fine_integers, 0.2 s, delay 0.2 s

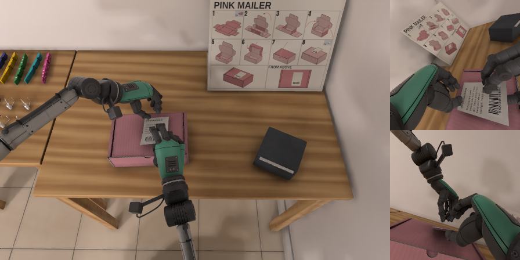R 569 -28 128, 79 37 -49, 56 -10 82, 33, tips 15 21 124, 24 69 126, 6 69 125, -10 40 66, -22 39 60. L 659 -12 118, -5 -21 -98, -62 77 -13, 16, tips 15 -31 124, 21 -62 126, 4 -63 125, -12 -63 122, -27 -65 109. Base. Camera 228 -143 781, 49 0 -87, 0 -100 0
56942,-2816,12771,16194,18040,13042,3343,1523,2087,12433,2419,6910,12558,616,6950,12506,-1002,4026,6576,-2158,3912,5974,65899,-1169,11760,9830,-28412,2811,1618,1456,-3097,12432,2094,-6175,12561,408,-6256,12540,-1218,-6267,12190,-2745,-6508,10895,0,0,0

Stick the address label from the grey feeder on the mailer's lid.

56951,-2824,12743,16198,18041,13043,3407,1427,2009,12433,2417,6917,12556,613,6956,12503,-1007,4024,6564,-2134,3911,5977,65782,-1155,10175,9829,-28410,2809,1633,1470,-3091,12430,2098,-6185,12561,407,-6251,12543,-1220,-6261,12193,-2785,-6534,10902,-18,8,0
